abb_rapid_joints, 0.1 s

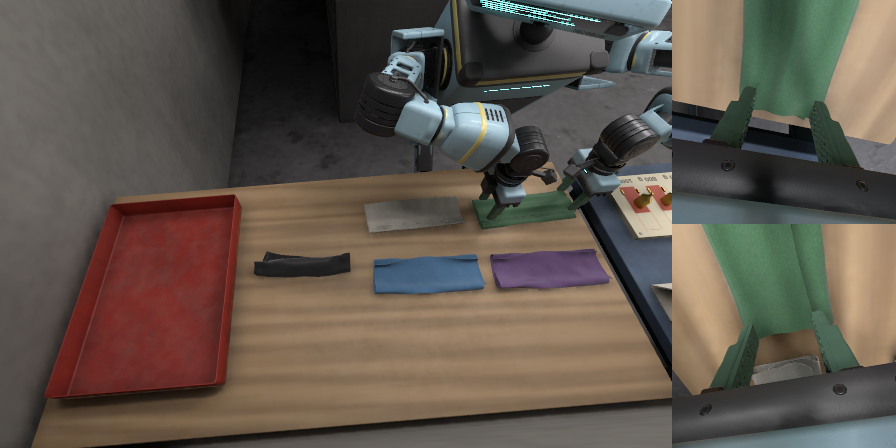R joints 148 29 -111 117 -74 73 -8, 433 -103 890, 0 0 -100, 100 -1 0, 52. L joints 150 31 -113 119 -74 72 -10, 428 112 890, 1 -1 -100, -100 1 -1, 52. Torso joints 326. Base. Camera 860 -512 1597, -51 1 -86, 9 100 -4
T_ROB_R: MoveAbsJ [147.6,29.4,-111.2,116.7,-73.6,73.4,-8.4], vmax, fine, tool0;
T_ROB_R: g_MoveTo 51.6;
T_ROB_L: MoveAbsJ [149.7,30.9,-113.3,118.9,-73.5,71.6,-9.7], vmax, fine, tool0;
T_ROB_L: g_MoveTo 51.7;
Set_torso [325.5];
Set_base [0.0,0.0,0.0];

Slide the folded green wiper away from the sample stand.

T_ROB_R: MoveAbsJ [147.2,29.1,-111.3,114.2,-73.5,73.8,-10.4], vmax, fine, tool0;
T_ROB_L: MoveAbsJ [149.0,30.5,-113.1,116.3,-73.3,72.1,-11.6], vmax, fine, tool0;
Set_base [-10.8,0.9,0.0];
